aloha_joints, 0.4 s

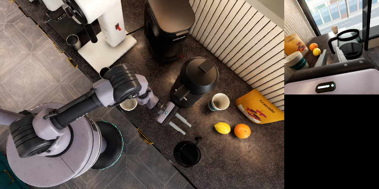R joints 16 73 99 92 -87 -156, 474 -367 106, 15 -96 -24, -99 -13 -11, 35. Torso joints 379. Camera 262 -277 1083, 18 18 -97, 71 -70 0
[0.281, 1.273, 1.724, 1.610, -1.510, -2.724, 0.32, 0.379]

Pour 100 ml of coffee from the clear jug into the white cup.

[0.304, 1.341, 1.662, 1.582, -1.587, -2.791, 0.32, 0.379]
